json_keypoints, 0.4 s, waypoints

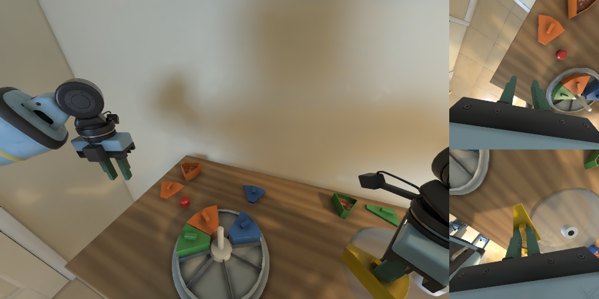R 333 -246 168, 1 0 -100, 68 -73 1, 11. L 449 350 199, 0 0 -100, 15 -99 0, 31. Base. Camera 181 14 479, 84 13 -53, 15 -99 0
{"right": {"points": [332.5, -245.1, 287.8, 322.7, -234.4, 167.7, 343.6, -256.9, 167.9]}, "left": {"points": [448.6, 350.1, 319.3, 452.7, 324.9, 199.4, 445.2, 375.0, 199.3]}, "base": [0.0, 0.0, 0.000]}

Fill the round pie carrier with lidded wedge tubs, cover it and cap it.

{"right": {"points": [363.2, -126.7, 281.9, 354.8, -123.4, 161.9, 373.8, -129.8, 162.0]}, "left": {"points": [448.6, 350.3, 319.4, 452.8, 325.0, 199.5, 445.3, 375.1, 199.3]}, "base": [-0.1, 0.0, 0.000]}
